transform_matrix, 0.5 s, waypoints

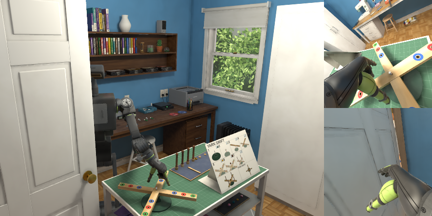R 392 -283 535, 70 51 -50, 69 -66 29, 96, tips 15 -12 123, 21 106 124, 4 106 125, -13 107 122, -28 104 102. L 602 328 105, 1 -2 -100, -49 -87 1, 72, tips 15 12 123, 15 -106 123, 6 -43 77, -10 -40 66, -22 -39 60. Base. Camera 1803 33 886, -93 24 -27, 25 97 1
right matrix: 0.185 0.690 0.700 0.392 0.547 -0.664 0.510 -0.283 0.817 0.288 -0.500 0.535; gripper: 0.096; thumb: 0.015 -0.012 0.123; index: 0.021 0.106 0.124; middle: 0.004 0.106 0.125; ring: -0.013 0.107 0.122; little: -0.028 0.104 0.102
left matrix: 0.872 -0.490 0.012 0.602 -0.489 -0.872 -0.023 0.328 0.021 0.014 -1.000 0.105; gripper: 0.072; thumb: 0.015 0.012 0.123; index: 0.015 -0.106 0.123; middle: 0.006 -0.043 0.077; ring: -0.010 -0.040 0.066; little: -0.022 -0.039 0.060
base: 0.000 0.000 0.000

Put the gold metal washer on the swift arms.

right matrix: 0.185 0.690 0.699 0.392 0.547 -0.664 0.511 -0.283 0.817 0.288 -0.500 0.535
left matrix: 0.856 -0.517 0.011 0.566 -0.517 -0.856 -0.021 0.364 0.020 0.012 -1.000 0.134; gripper: 0.045; thumb: 0.015 -0.007 0.120; index: 0.015 -0.085 0.118; middle: 0.007 -0.044 0.074; little: -0.021 -0.039 0.060
